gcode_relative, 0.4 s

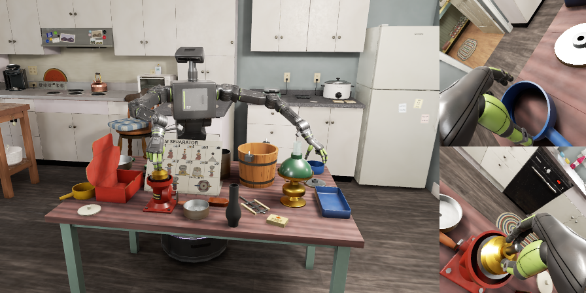R 708 -277 208, 2 -3 -100, 96 -27 3, 29, tips 15 23 125, 24 67 125, 6 67 125, -10 42 56, -22 41 51. L 467 684 79, 0 1 -100, -77 -63 -1, 96, tips 15 12 123, 24 -106 124, 6 -106 125, -10 -40 66, -21 -39 60. Base. Camera 2152 -345 748, -93 23 -30, 24 97 1

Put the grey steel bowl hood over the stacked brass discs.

T1 G91 G1 X-4.6 Y-7.7 Z48.5 A0.0 B0.0 C-0.5 S43.8
T1 M100 (thumb) 0.0 -3.5 0.0
T1 M100 (index) -0.1 5.8 0.0
T1 M100 (middle) 0.0 5.7 0.0
T1 M100 (ring) 0.1 -1.1 4.1
T1 M100 (little) 0.1 -1.6 4.9
